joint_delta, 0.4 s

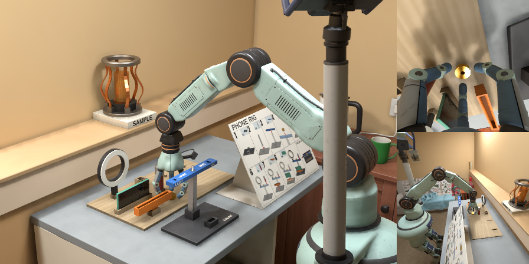R joints -4 45 84 0 46 -124, 570 40 897, -1 0 -100, -61 79 1, 49, tips 0 -33 146, 28 17 147, -28 16 147. Torso joints 307. Base. Camera -494 1313 1719, 56 -75 -34, -80 -60 1

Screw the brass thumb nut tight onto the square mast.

R500509501500489500485t500507500i493496500m508495500 B500500500
